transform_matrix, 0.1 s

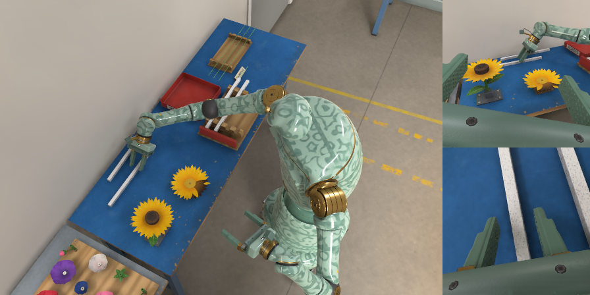R 763 -289 28, 47 46 -75, 69 -72 -1, 42. L 458 228 313, 51 -86 -7, -83 -47 -31, 110. Base. Camera 622 754 1621, -13 -53 -84, -96 29 -4
right matrix: 0.548 0.695 0.467 0.763 0.519 -0.719 0.462 -0.289 0.656 -0.010 -0.754 0.028; gripper: 0.042
left matrix: -0.234 -0.827 0.512 0.458 -0.217 -0.469 -0.856 0.228 0.948 -0.311 -0.070 0.313; gripper: 0.110
base: 0.000 0.000 0.000

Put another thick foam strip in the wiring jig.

right matrix: 0.548 0.694 0.467 0.764 0.519 -0.719 0.462 -0.288 0.656 -0.011 -0.754 0.022
left matrix: -0.235 -0.826 0.512 0.458 -0.217 -0.469 -0.856 0.228 0.948 -0.312 -0.069 0.313
